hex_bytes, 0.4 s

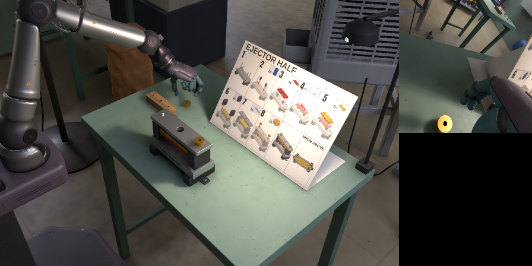R -46 853 1248, 3 100 0, 100 -3 3, 50, tips 15 14 125, 24 79 125, 6 79 125, -10 41 66, -21 39 59. Base. Camera 918, 0 64 77, 100 0 0

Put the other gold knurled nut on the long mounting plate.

8207FB8917FB8047D97A2800800800800800800800800800800800800800800800800800800
